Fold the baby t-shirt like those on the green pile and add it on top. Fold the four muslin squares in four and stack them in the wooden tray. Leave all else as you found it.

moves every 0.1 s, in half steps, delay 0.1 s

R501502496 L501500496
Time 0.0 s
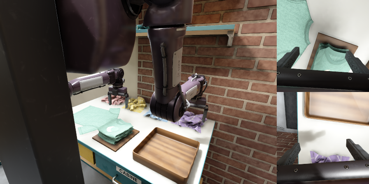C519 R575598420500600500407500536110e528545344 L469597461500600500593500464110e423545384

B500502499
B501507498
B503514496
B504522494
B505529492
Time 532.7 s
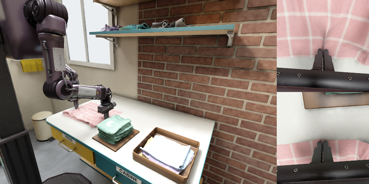C519 R445632474500600500444500417002e414547394 L371632524500600500443500418002e317511533

R499454496500502500500 L499456498
R496442493 L499442496
R496438493 L497438495500500502500
R496440493 L497438497
R497442493 L497440495
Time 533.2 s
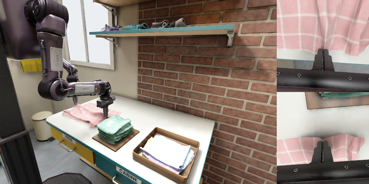C519 R444620473500600501443501418002e410546391 L370620523500600500443500418002e312505536

R496442493 L499440494e488472509
R496440491 L496440493e490468510
R494438488 L494440490
R493438488 L493440486
R493440486 L493440486
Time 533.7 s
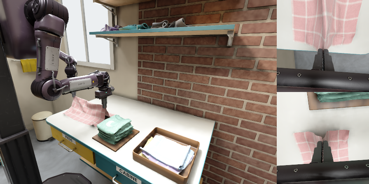C519 R443603471500600500443500418002e404545389 L369603522500600500443500418002e307497538

R493444484 L491442484
R491446484 L490446481
R487450476498500501500 L489448475
R484454470 L484452470498500501500
R484462470498500501500 L484462470
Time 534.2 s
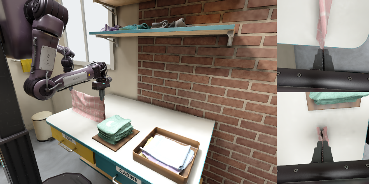C519 R441587467500600500443500418002e398544388 L367587517500600500443500417002e302491539

R488474473 L487474475498500501500
R493486484 L493486484
hold
L500500498
hold
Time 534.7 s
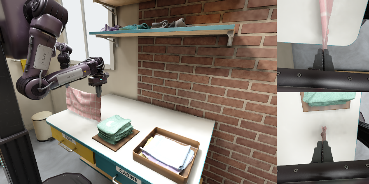C519 R438581462499600499443498418002e394542386 L364581512499600498444498417002e300489539

hold
hold
hold
hold
hold
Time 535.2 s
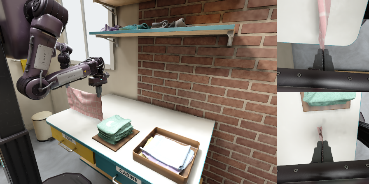C519 R438581462499600499443498418002e394542386 L364581513499600498443498418002e300489539

hold
hold
hold
hold
hold
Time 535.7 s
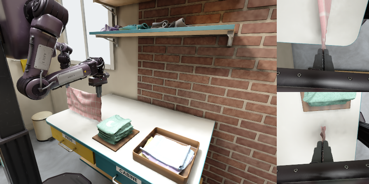C519 R438581462499600499443498418002e394542386 L364582513499600498443498418002e300489539

hold
hold
hold
hold
hold
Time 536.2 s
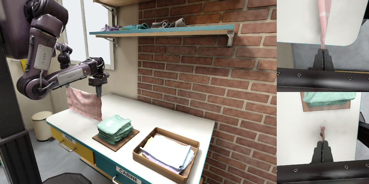C519 R438581462499600499443498418002e394542386 L364581513499600498443498418002e300489539

hold
hold
hold
hold
hold
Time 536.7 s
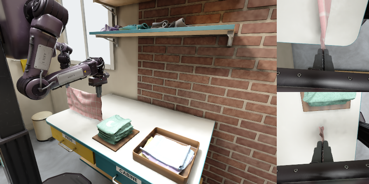C519 R438581462499600499443498418002e394542386 L364581513499600498443498418002e300489539

hold
hold
hold
hold
hold
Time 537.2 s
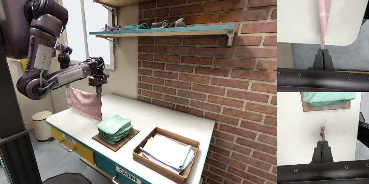C519 R438581462499600499443498418002e394542386 L364581513499600498443498418002e300489539

hold
hold
R499516496497500503500 L501514496498500501500
R499532496493500504500 L501530496495500505500e516508504
R502542500490500506500 L502540499492500506500
R506544508490500508500 L507542506490500506500
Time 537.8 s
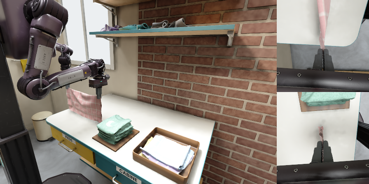C519 R438585461497600496443495418002e395543387 L364585512497600496443495418002e302490539

R517540522492500508500 L516540520490500506500
R527534535493500504500 L527534535493500504500
R530532540 L531532542495500503500
R530532540 L529530542
R528530539500500500500 L528528537
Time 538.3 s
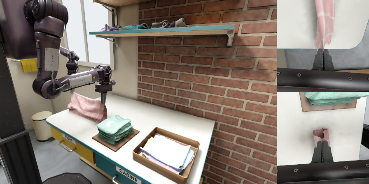C519 R443596469492599488444486418002e402546398 L369596520492599488444486418002e310495539

R528530537 L528530537
R526532537500500502500 L526532537500500500500
R526534537 L526534537498500501500
R526536537497500503500 L526536537497500503500
R525536533495500503500 L525536534495500503500
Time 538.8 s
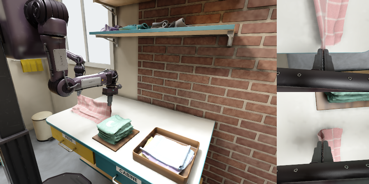C519 R451605481491599487444484419002e411547409 L377605531491599487444485419002e320499539

R523538532495500503500 L523538532495500503500
R522540530495500503500 L522540530495498503500
R522540530495500503500 L520540527495500505500
R520542527495500503500 L520542527495500505500
R517542524495500503500 L517542524497500503500
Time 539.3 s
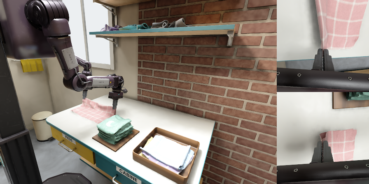C519 R458617490487597482445478420002e422545422 L384617541487597482445478420002e336505534

R516540520497500503500 L512542521497500503500e588528447
R513536515498500501500 L509538516e593530433
R508530510 L507530512e582536420
R505518505 L506514508e557530433
R500506500 L503500503
